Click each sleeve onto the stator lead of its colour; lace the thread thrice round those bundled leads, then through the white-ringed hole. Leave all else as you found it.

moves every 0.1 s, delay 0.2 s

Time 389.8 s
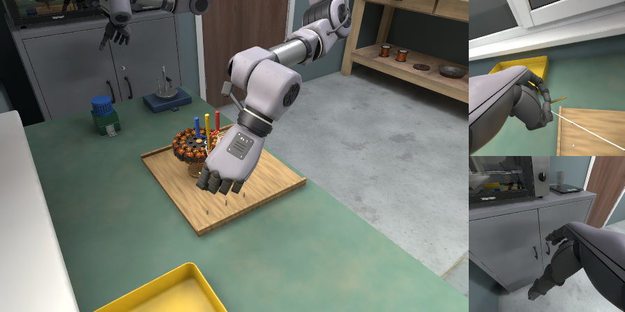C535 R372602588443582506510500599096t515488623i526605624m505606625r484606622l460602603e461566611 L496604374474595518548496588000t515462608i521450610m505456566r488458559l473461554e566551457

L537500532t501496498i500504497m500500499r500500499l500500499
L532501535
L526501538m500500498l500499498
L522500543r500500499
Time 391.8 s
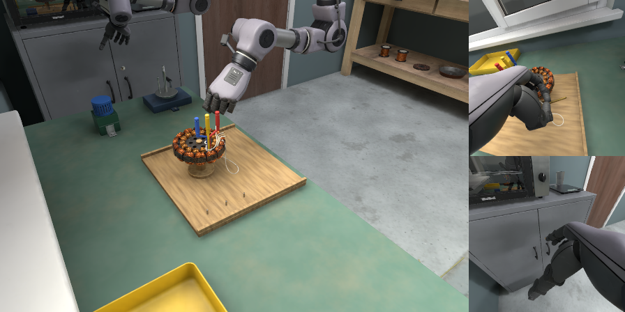C535 R372601588443582506510500599096t515488623i526605624m505606625r484606622l460602603e461566610 L483604448474595519548496588000t515462608i521450610m505456567r488458560l473461554e567573515

L451499463
L462500463
L480500475t501496498m500500499
L494500489i500504498r500500499l500500499
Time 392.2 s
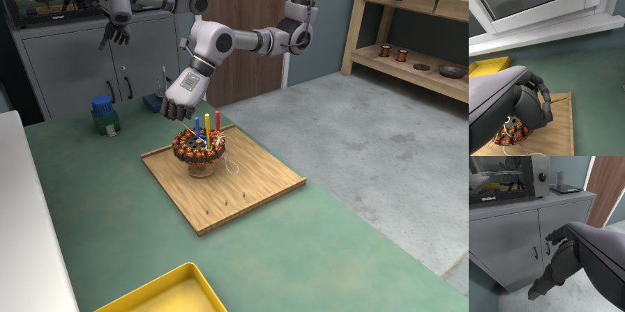C535 R372601588443582506510500599096t515488623i526605624m505606625r484606622l460602603e461566610 L459604438474595519548495587000t515462608i521450610m505456568r488458560l473461554e542571505

Lm500500498
Lt501497498i500503498
Lt501497499m500501500
Lm500500501r500500501l500500501
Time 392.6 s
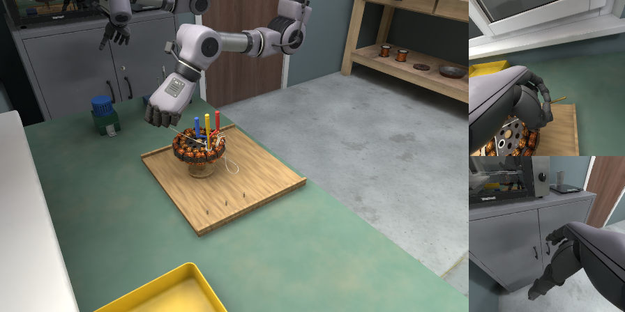C535 R372602588443582506510500599096t515488623i526605624m505606625r484606622l460602603e461566610 L454604431474595519548496588000t515462608i521450610m505456566r488458559l473461553e537569499

L496501490m500500502
L488501471
L485499451500501501500
L491498440
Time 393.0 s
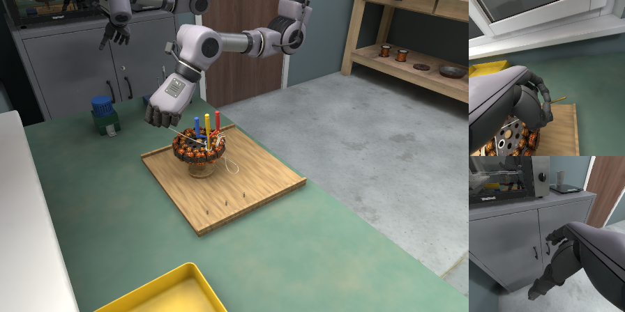C535 R372602588443582506510500599096t515488623i526605624m505606625r484606622l460602603e461566610 L453604430474595519548496588000t515462608i521450610m505456567r488458559l473461554e536569498

L503499436
L515500436t501497498
L528500440t501496498i500504498m500500499
L539500447r500500499l500500499
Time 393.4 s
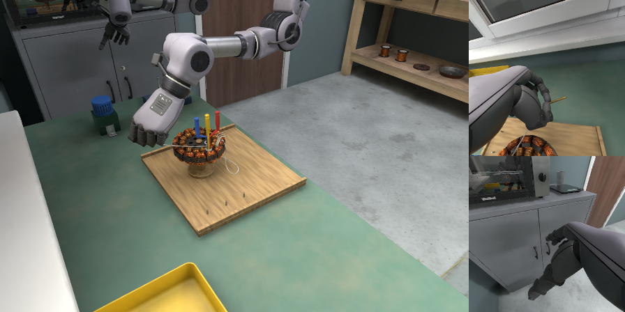C535 R372601588443582506510500599096t515488623i526605624m505606625r484606622l460602603e461566611 L451604405474594520549496587000t515462608i521450610m505456568r488458560l473461554e530558475

L549500457i500504497m500500498
L557500467m500500498r500500498l500499498
L562500480i500504498
L564501494t501497499i500503499r500500499l500499500
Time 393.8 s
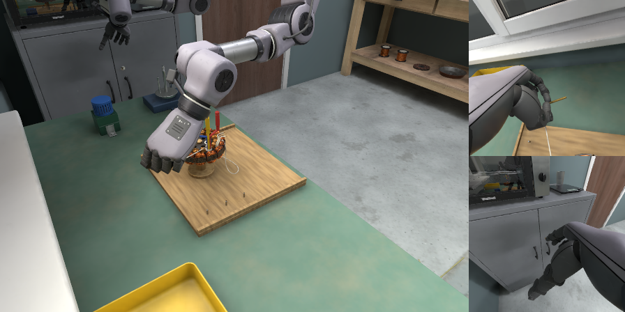C535 R372601588443582506510500599096t515488623i526605624m505606625r484606622l460602603e461566611 L467604385474594519549496587000t515462608i521450610m505456566r488458559l473461553e542553462

L562501506m500500501r500500501l500501501
L557501517m500500502r500500502l500501502
L547500525i500503498
L541500533t501496498
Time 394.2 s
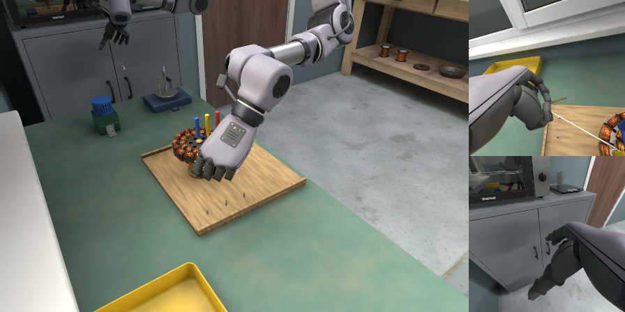C535 R372602588443582506510500599096t515488623i526605624m505606625r484606622l460602603e461566611 L490604382474595519549496587000t515462609i521450610m505456565r488458558l472460553e563555461

L534500541501500500500i500504497
L526500548m500500499r500500499l500500499
L516500555m500500498r500500498l500499498
L505500561
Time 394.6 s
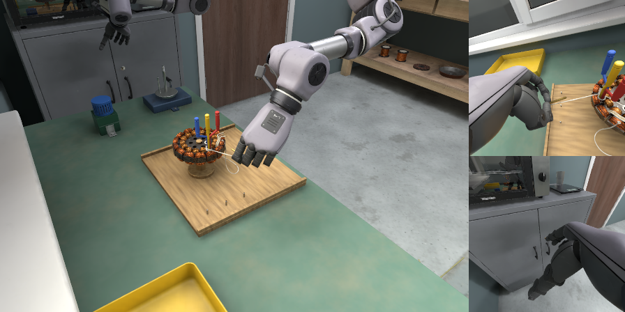C535 R372602588443582506510500599096t515488623i526605624m505606625r484606622l460602603e461566611 L508604395474595518549496587000t515462609i521450610m505456567r488458560l473461554e591551466

L492499561
L480497559
L473494549498501499500
L470489539494503498500
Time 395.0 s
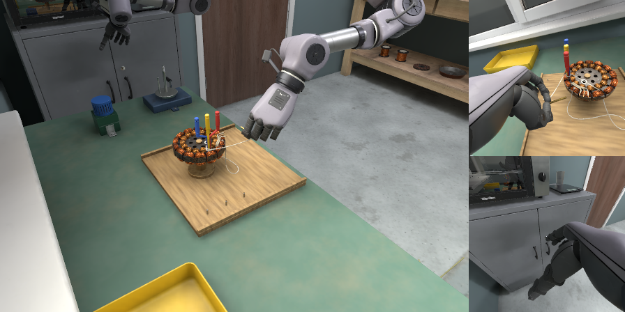C535 R372602588443582506510500599096t515488623i526605624m505606625r484606622l460602603e461566610 L510604419474595519548496587000t515462609i521450610m505456565r488458558l472460552e604550477

L474487527487507494500
L482489517479511490500
L487492510472513488500
L488495503469514487500
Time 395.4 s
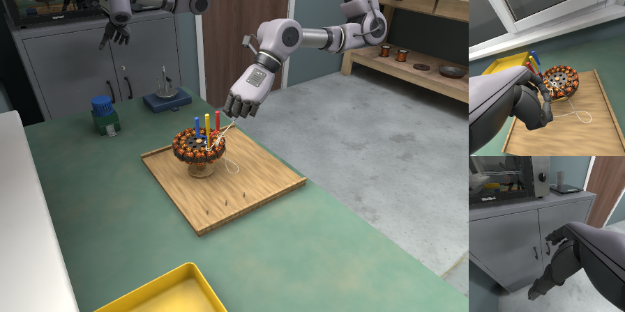C535 R372601588443582506510500599096t515488623i526605624m505606625r484606622l460602603e461566610 L499599436480598507554505584000t515462609i521450610m505456565r488458558l472460552e585569503

L486496496468515486500
L483496488468515486500
L480497482467515487500
L479497478468515487500
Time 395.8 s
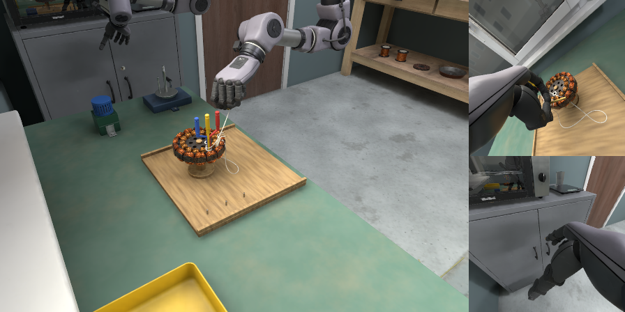C535 R372602588443582506510500599096t515488623i526605624m505606625r484606622l460602603e461566610 L495597436495596472570524567000t515462609i521450610m505456565r488458558l472460552e574572517

L480498478468514487500
L484499480469514488500
L488501486472513489500
L494503492477511491500
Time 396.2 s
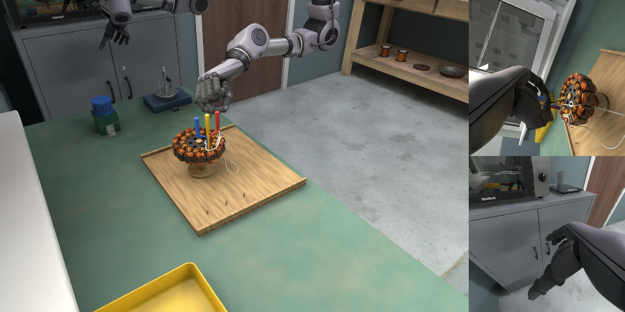C535 R372602588443582506510500599096t515488623i526605624m505606625r484606622l460602603e461566610 L487595426502573432587532537000t515462608i521450610m505456565r488458558l472460552e567573520

L497504496481509493500
L500505498484509493500
L501505499485508494500
L502505500485508494500
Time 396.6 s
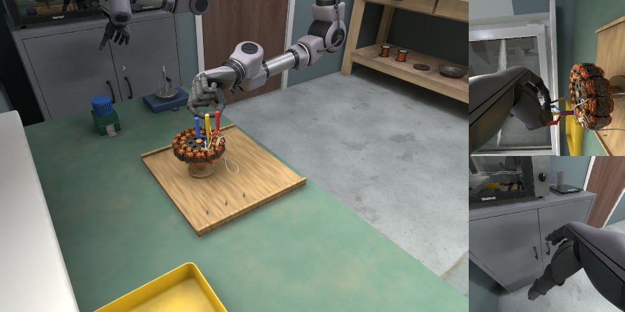C535 R372602588443582506510500599096t515488623i526605624m505606625r484606622l460602603e461566610 L483594422499545411596527512000t515462608i521450610m505456565r488458558l472460552e572573513

L502509500487507495500
L502515499492505497500
L501515499496503499500
L501508499498502500500
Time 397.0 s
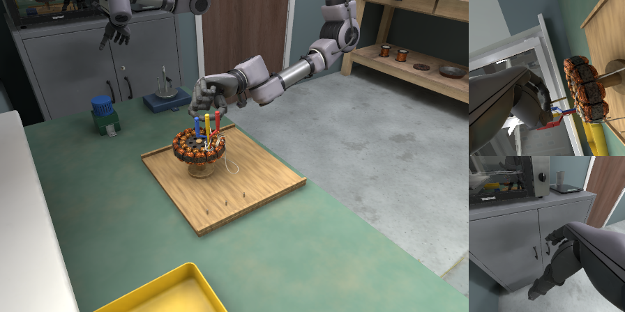C535 R372602588443582506510500599096t515488623i526605624m505606625r484606622l460602603e461566610 L483596422492526404598518497000t515462608i521450610m505456565r488458558l472460552e579571505

hold
Lt501497498i500503498
L500500500i500502498m500500501r500500501l500501501
Lm500500502r500500502l500501502
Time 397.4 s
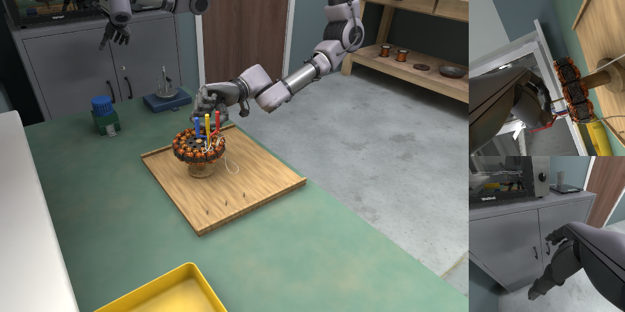C535 R372602588443582506510500599096t515488623i526605624m505606625r484606622l460602603e461566610 L483600421490522403598517494000t515462608i521450610m505456565r488458558l472460552e580570502

hold
hold
hold
hold
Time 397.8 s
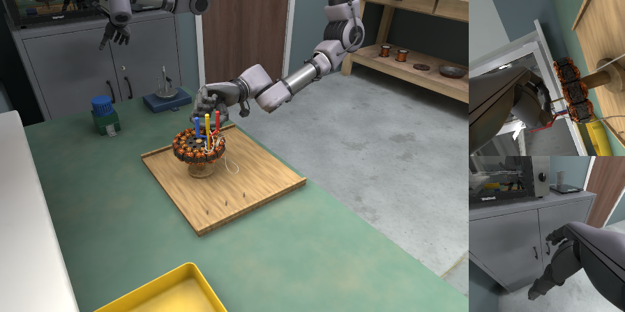C535 R372602588443582506510500599096t515488623i526605624m505606625r484606622l460602603e461566610 L483600421490522403598517494000t515462608i521450610m505456567r488458559l473461554e580570502

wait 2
L500501499497500500500
L500503499493499501500
L499505499492499502500
L499505500495500501500
L499505500
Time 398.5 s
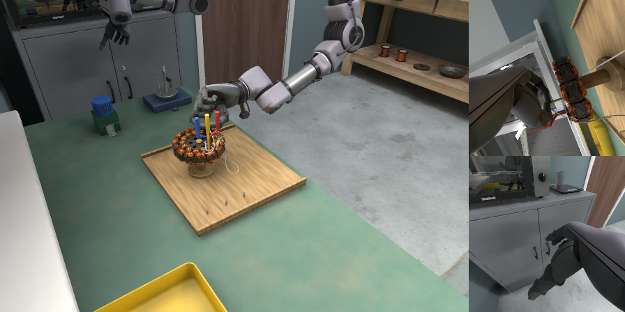C535 R372602588443582506510500599096t515488623i526605624m505606625r484606622l460602603e461566610 L483600421490518402598517493000t515462608i521450610m505456567r488458560l473461554e580570501

L500505500
L500506500
L500506500
L500506500
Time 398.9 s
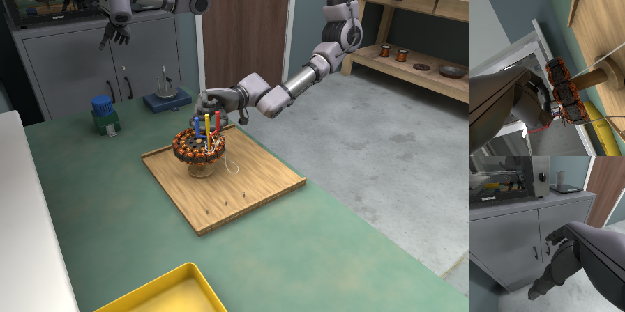C535 R372602588443582506510500599096t515488623i526605624m505606625r484606622l460602603e461566610 L483603421490513401598518493000t515462608i521450610m505456567r488458560l473461554e578570501

L500505500
L500504500
hold
hold
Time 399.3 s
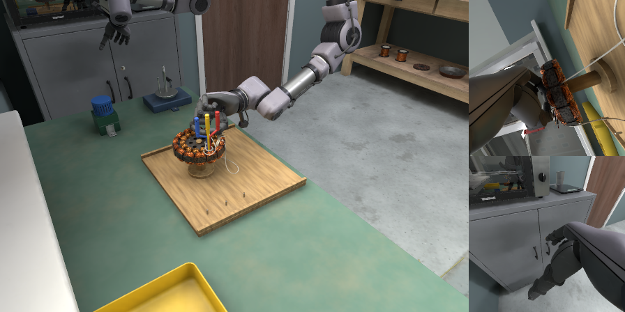C535 R372602588443582506510500599096t515488623i526605624m505606625r484606622l460602603e461566610 L483605421490513401598518493000t515462608i521450610m505456567r488458560l473461554e578570501

hold
Lt500499499i500501499
Lt501500500i500501500
Lt500501500i500499500
Lt500501500
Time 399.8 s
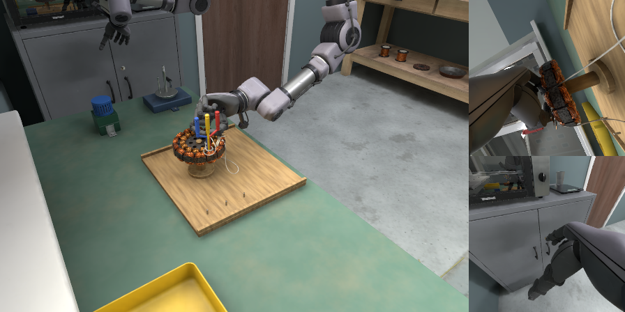C535 R372602588443582506510500599096t515488623i526605624m505606625r484606622l460602603e461566610 L483605421490513401598518493000t515462608i521450609m505456567r488458560l473461554e577570500

Lt500502500i500498500
Lt500504500i501493500m500500503r500501502l500501502
Lt500505500i501492500m500501505r500501504l500501504
Lt500503500m500500505r500501505
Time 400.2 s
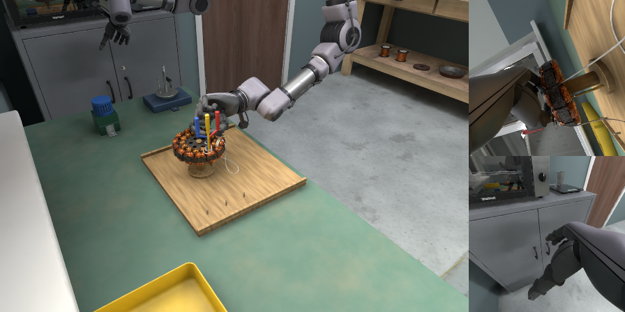C535 R372602588443582506510500599096t515488623i526605624m505606625r484606622l460602603e461566610 L483605421490513401598518493000t515464608i521448610m505456567r488458560l473461554e577570500

Lt500501500m500500504r500501504l500500503
Lt500499500
hold
Lm500500501r500500501
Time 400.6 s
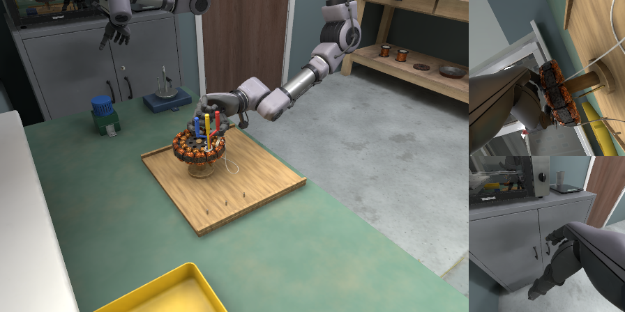C535 R372602588443582506510500599096t515488623i526605624m505606625r484606622l460602603e461566610 L483605421490513401598518493004t515467608i522441610m505456573r489460565l473462558e577570500

hold
hold
hold
hold
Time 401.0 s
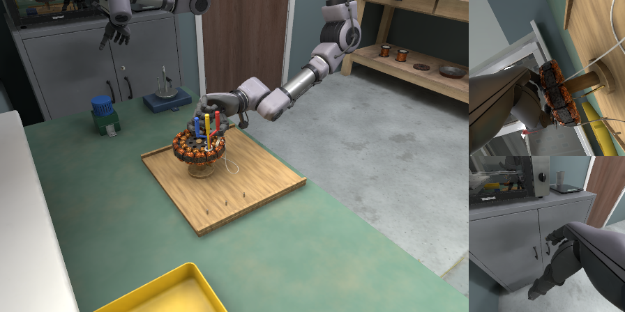C535 R372602588443582506510500599096t515488623i526605624m505606625r484606622l460602603e461566610 L483605421490513401598518493003t516466608i522441610m505456574r489460566l473462559e577570500

L499492504t500504500i500496500
L496478510t500507500i501493500
L493467516t500510501i501490500
L492462518t500509499i501489500
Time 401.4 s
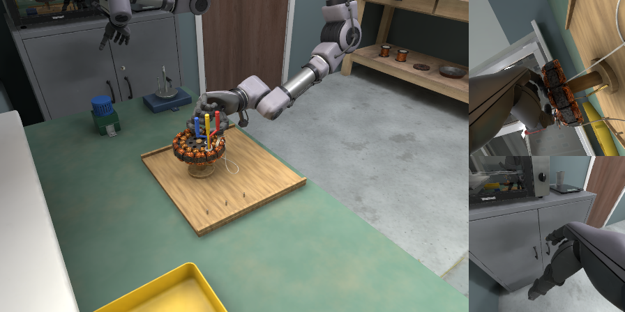C535 R372602588443582506510500599096t515488623i526605624m505606625r484606622l460602603e461566610 L482601423490513401598518493008t515469608i522437610m505456574r489460566l473462559e578570502

L493463517t500510501i501489500
L493465516t500509501
L495474512t500506500
L497486506
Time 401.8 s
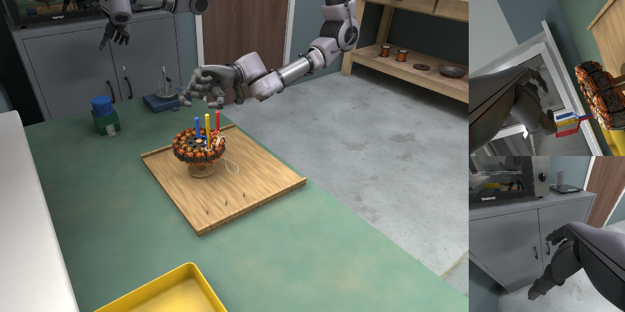C535 R372602588443582506510500599096t515488623i526605624m505606625r484606622l460602603e461566610 L479586430490514401598518493026t515481609i524424610m505456574r489460566l473462559e578571511

hold
hold
hold
hold
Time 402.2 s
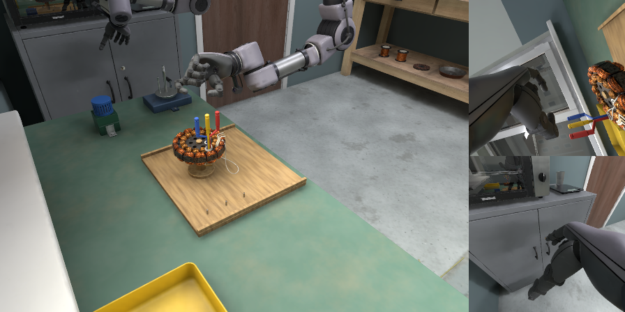C535 R372602588443582506510500599096t515488623i526605624m505606625r484606622l460602603e461566610 L478583431490514401598518493029t515484608i524423610m505456574r489460566l473462559e577572513

hold
hold
hold
hold
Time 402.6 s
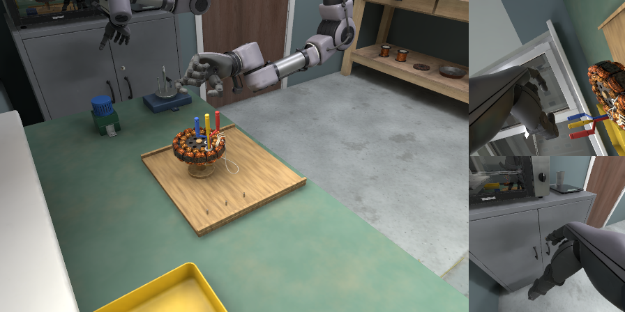C535 R372602588443582506510500599096t515488623i526605624m505606625r484606622l460602603e461566610 L478583431490513401598518493029t515484608i524423610m505456574r489460566l473462559e577572513

hold
hold
hold
hold
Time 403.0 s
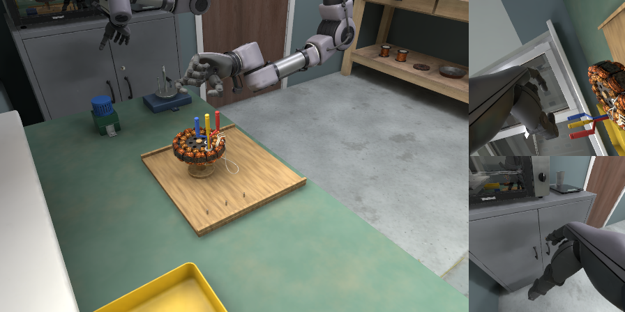C535 R372602588443582506510500599096t515488623i526605624m505606625r484606622l460602603e461566610 L478583431490513401598518493029t515484608i524423610m505456574r489460566l473462559e578572513

done
